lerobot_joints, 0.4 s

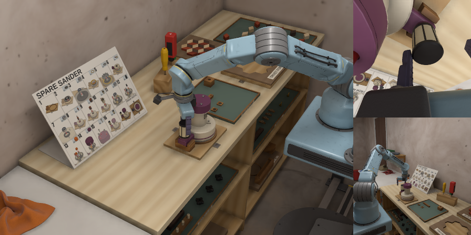R joints -63 56 -46 90 30 64 118, 527 332 947, 0 0 -100, -71 70 0, 72. Torso joints 588. Base. Camera -187 1470 1948, 44 -67 -60, -84 -54 -1
{"j1.pos": -62.6, "j2.pos": 56.3, "j3.pos": -46.4, "j4.pos": 89.9, "j5.pos": 30.1, "j6.pos": 64.4, "j7.pos": 117.7, "grip.pos": 100, "t1.pos": 588.4, "forward.pos": 0.0, "left.pos": 0.0, "turn_left.pos": 0.0}

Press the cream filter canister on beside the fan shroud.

{"j1.pos": -63.5, "j2.pos": 53.2, "j3.pos": -48.1, "j4.pos": 89.3, "j5.pos": 26.1, "j6.pos": 68.2, "j7.pos": 118.4, "grip.pos": 100, "t1.pos": 588.4, "forward.pos": 0.0, "left.pos": 0.0, "turn_left.pos": 0.0}
